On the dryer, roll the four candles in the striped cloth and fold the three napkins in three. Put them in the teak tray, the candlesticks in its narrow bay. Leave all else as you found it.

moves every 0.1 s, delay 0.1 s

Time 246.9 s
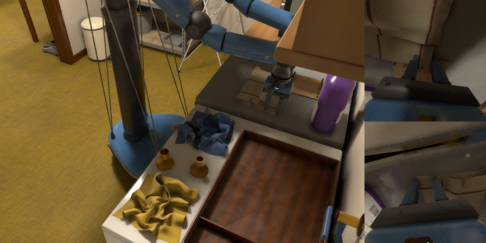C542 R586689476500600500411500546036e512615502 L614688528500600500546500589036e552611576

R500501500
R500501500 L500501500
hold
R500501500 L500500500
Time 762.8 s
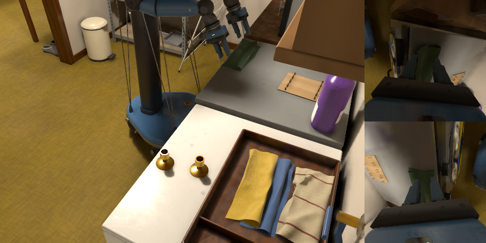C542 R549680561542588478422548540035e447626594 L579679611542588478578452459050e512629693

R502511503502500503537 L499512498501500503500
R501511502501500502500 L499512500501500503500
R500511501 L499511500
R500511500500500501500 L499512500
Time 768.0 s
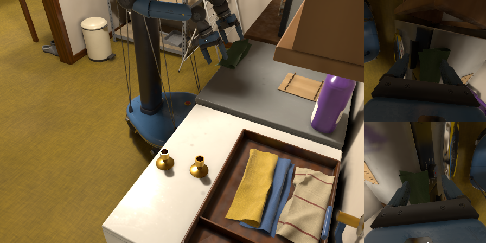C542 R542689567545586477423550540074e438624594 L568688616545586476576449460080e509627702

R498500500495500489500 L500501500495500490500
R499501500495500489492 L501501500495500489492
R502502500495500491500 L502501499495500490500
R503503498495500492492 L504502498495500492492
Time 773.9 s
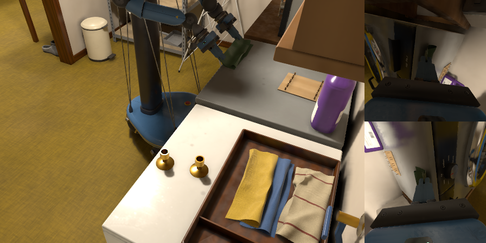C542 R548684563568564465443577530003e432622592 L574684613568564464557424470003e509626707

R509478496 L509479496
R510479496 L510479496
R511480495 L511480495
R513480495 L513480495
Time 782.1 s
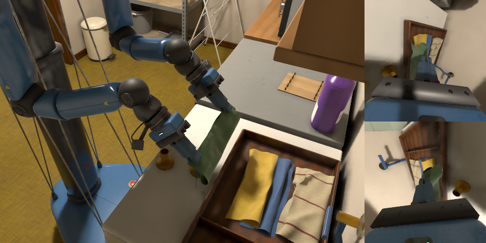C542 R509649377566567466441575531003e394629415 L534649427566567466560426469003e445629506

R517500492 L517500493
R521500490 L521500490
R523500488500500501500 L524500488
R524500488 L525500488501500501500
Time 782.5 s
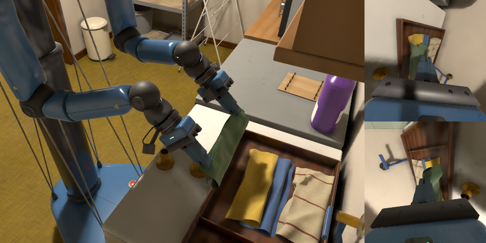C542 R516649373566567466441574531003e401629413 L542649423566567466560426469003e450628502

R524500488 L524500488
R523500488 L523500488
R523501488501500501500 L523500489
R523501488 L523500489
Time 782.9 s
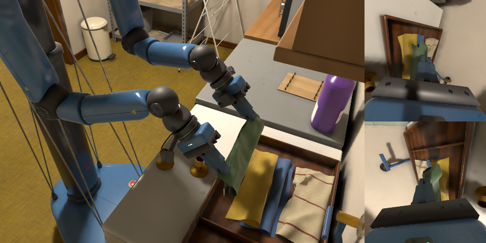C542 R527650368566568466440574531003e412627410 L553650417565568466560427469003e458625494

R523500489 L523501488
R522501489 L522501488
R521503489 L522503489500500501500
R521506489500501501500 L522506490
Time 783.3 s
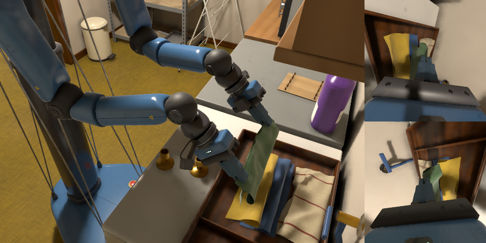C542 R537650363565568467439573531003e422623406 L563650412565568466561427469003e466622487

R521509489 L521509490
R521512489 L520512489501500501500
R518513491 L518512490
R515512492501500500500 L515511492
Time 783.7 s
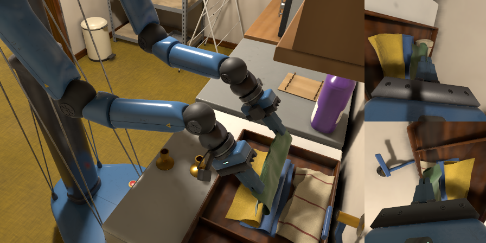C542 R547655358564569466439572532003e432619403 L573655407564569467562428468003e474617481

R511508494 L511509495
R506505497 L506505497
R502502499 L502502499
L500500500
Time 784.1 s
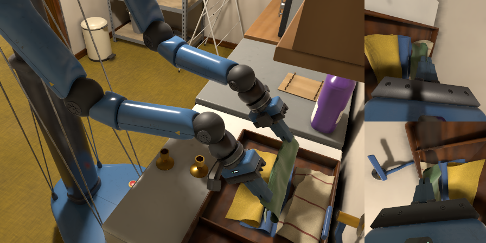C542 R551659355564569467439572533003e437615400 L577658405564569467562428468003e479613478

hold
hold
hold
hold
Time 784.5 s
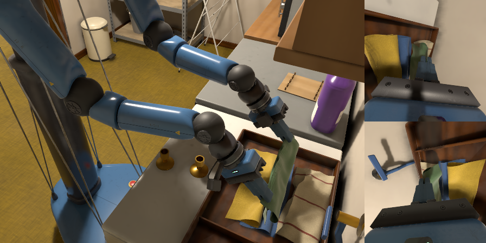C542 R551659355564569467439572532003e438615400 L577658405564569467562428468003e480613477

L500500501
hold
hold
hold
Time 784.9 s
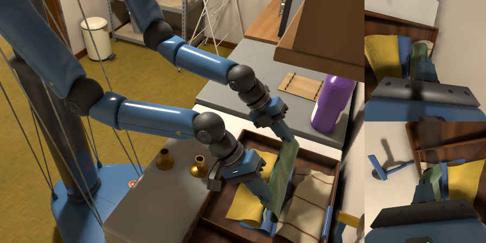C542 R551659355564569467439572532003e438615400 L577659405564569467562428468003e480613477

hold
hold
R500500501500500501500
R499502501 L499502501
R498504502500500501500 L498504502501500501500
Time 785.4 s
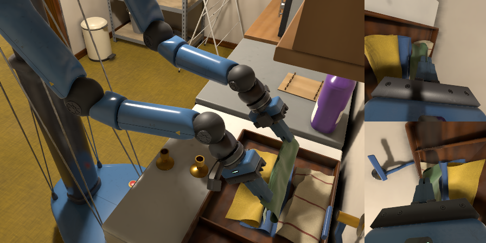C542 R551659355564570467439572532003e438615400 L577659405564569467562428468003e480613477

R497507503501500502500 L496507503501500502500
R496509504501500502500 L495508503501500502500
R495509504501500502500 L494509504501500503500
R493508505502500503500 L494508504501500503500
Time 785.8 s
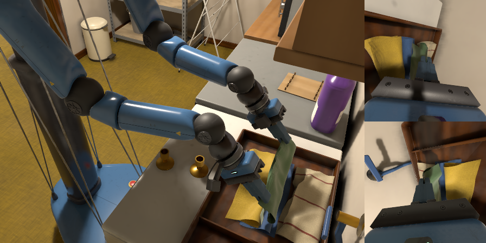C542 R550662356562571467437570533003e438615401 L576662406562571468563430467003e479613478

R492506505502499504500 L493506505502500503500
R491505505502499504500 L491505505503500504500
R490505505503500505500 L490504504503500505500
R490505505503500505500 L489505505502500506500
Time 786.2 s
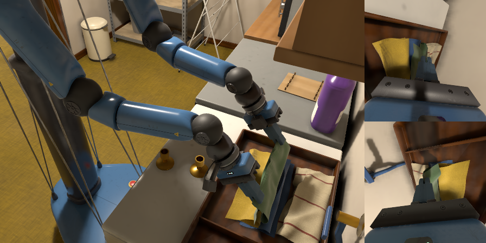C542 R547665359559575470433566534003e436616401 L572665408559575470567434465003e478614479

R490505505502500505500 L489505506502500505500
R490505505502500505500 L490505506503500505500
R490505505503500505500 L491506505503500505500
R490506505503500505500 L491505504502500505500
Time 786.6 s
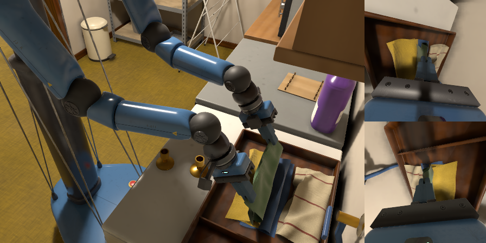C542 R542667361553581473428559537003e435617402 L568667411552581473572441463003e477615479

R491506505503500505500 L491506504502500505500
R491506505503500505500 L491507505503500505500
R492507504502500505500 L491507505503500505500
R492508504502500505500 L492507504503500505500
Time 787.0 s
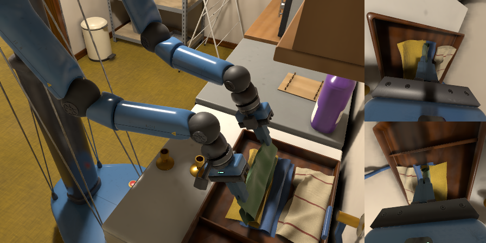C542 R538670363546585476424552539003e435617402 L564670413546585476576448461003e477615480

R492507505503500505500 L492508504502500505500
R492508504503500505500 L492508504502500505500
R492509503502500505500 L492509505503500505500
R493509504502500505500 L493508504503500505500
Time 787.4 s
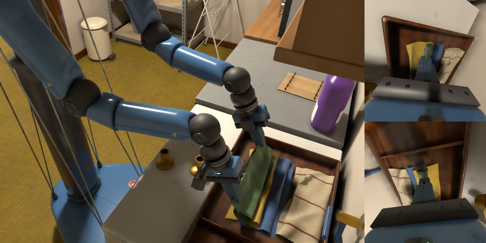C542 R535673365541589479421546541003e435617402 L561673414541589479579454459003e477615479

R493509504502500505500 L493509503502500505500
R493509503502500504500 L493510503502500504500
R494510503502500504500 L494510503502500504500
R495510503502500504500 L495510503502500504500
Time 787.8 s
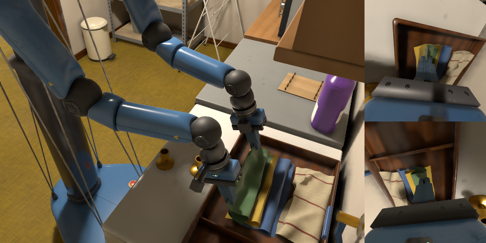C542 R532678366534592482418538542003e436616401 L557678416533593483582462457003e478614479

R496509502502500503500 L496509502502500503500
R497508502502500503500 L497508501502500503500
R498506501 L498506501
R498504501501500502500 L499504501500500502500
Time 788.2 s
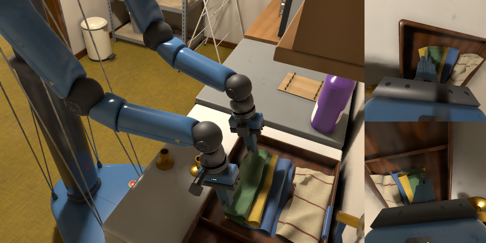C542 R530682367529595485416532543003e438615401 L556682417529595486584468456003e480613477

L499502501
hold
R500500500
hold
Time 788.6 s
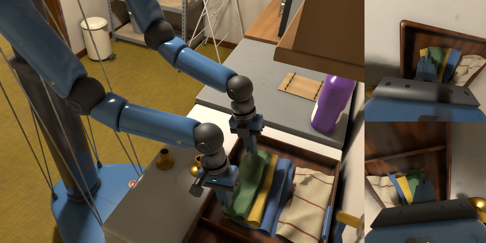C542 R530683367527595486415531544003e439614400 L555683417527595486585469456003e480612477

R500500500500500500519 L500500500500500500519
hold
R500499500 L499499500
R500498500 L499498500
L500498500
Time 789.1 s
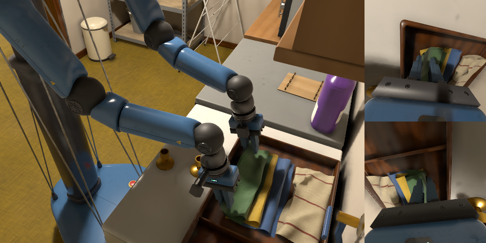C542 R530683367527595486415531544019e439614400 L555683417527595485585469456022e480612477

hold
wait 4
R500499501
hold
hold
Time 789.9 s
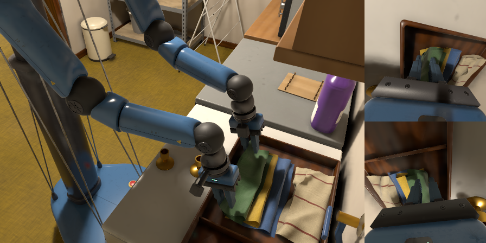C542 R530682368527595486415531544022e439614400 L555683417527595486585469456022e480612477

hold
R499498500 L499498500
R499495500 L499495500
R498493501 L499493501
R498491501 L498491501
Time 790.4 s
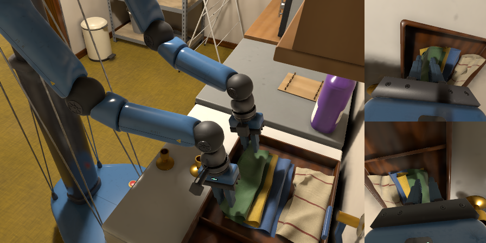C542 R530681368527595486415531544022e438615401 L555681417527595486585469456022e480613478

R498490501 L497490502
R498489501 L497490501
R497490502 L498490501
R497490502 L497490502
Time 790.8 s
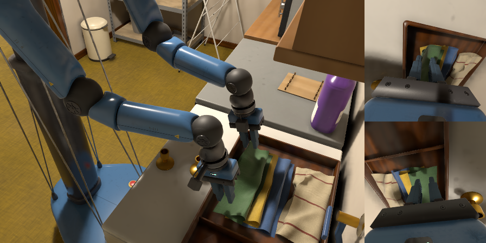C542 R529677368527595486415531544022e437616401 L554677418527595486585469456022e478614479

R497490502 L497490502
R496490502 L497490502
R496490502 L497489501
R497489501 L497489501
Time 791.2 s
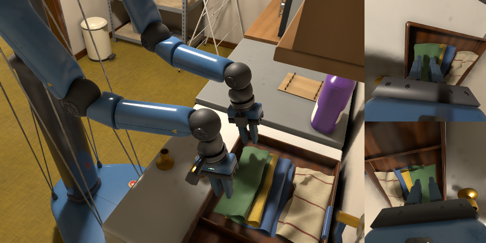C542 R527673369527595486415531544022e435617402 L553673419527595486585469456022e477615480

R498489501 L497490501
R497490501 L497490502
R497491501 L497491502
R498492501 L498492501
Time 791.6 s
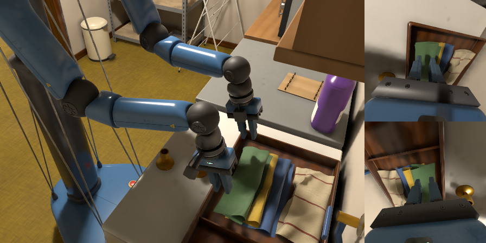C542 R526668369527595486415531544022e434617402 L552668419527595485585469456022e476616480

R499495501 L499494501
R499496501 L499496500
hold
hold
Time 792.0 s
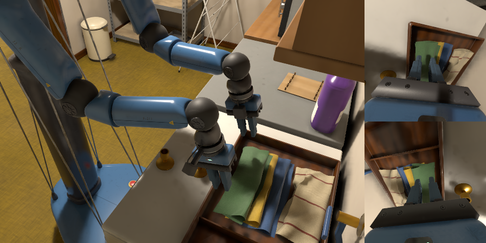C542 R525666370527595486415531544022e434618402 L551666419527595485585469456022e476616481

hold
R499498502501504498534 L500497502500500499538
R497496504502507497500 L500494503
R495495507503511496500 L499491506
R495494509503514495500 L497489508
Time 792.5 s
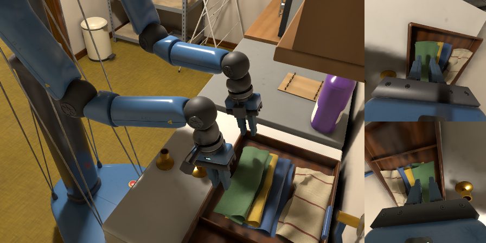C542 R525665371529595486419532549022e432618403 L551665420528595486584469456022e475616481

R494494510504515495500 L496489509
R493494511505516495500 L495489511500500499500
R493495512505517494500 L493489513
R493496512504517494500 L492489514
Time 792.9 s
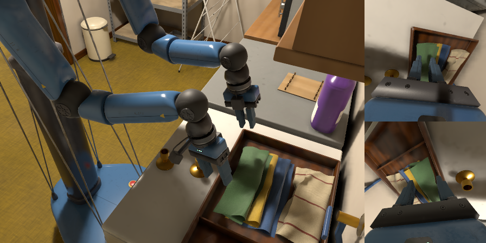C542 R522663375532593485434534567056e427621406 L550660424528595485584468456022e473618484

R493497513505516494500 L491490515499500499500
R493498513505516494500 L491491516
R493498513504517495500 L490493517
R493499513504517495500 L489493518
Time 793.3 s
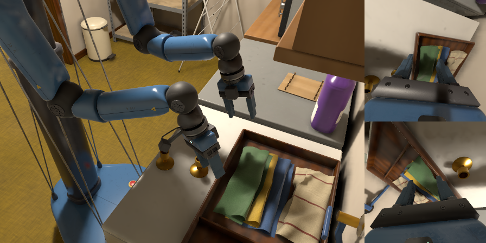C542 R519661380537591482457533584056e421624409 L546656430530594484584466457060e469621489

R493500514505516494500 L488494518
R492501514506516494500 L487495519500500499500
R492501514507516494500 L486496521
R492502515507515494500 L484496523
